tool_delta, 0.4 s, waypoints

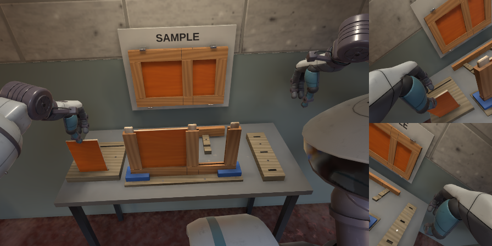R 375 391 664, 0 100 0, -4 0 100, 34, tips 21 30 153, 30 85 154, 6 85 155. L -367 485 614, 1 100 9, 4 9 -100, 25, tips 21 -36 154, 30 -80 155, 6 -81 154. Base. Camera 705, -1 59 81, 100 3 0

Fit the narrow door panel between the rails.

R500500500500500500501t500500500i500500500m500500500 L500503537500499500499t500500500m501500500 B500500500
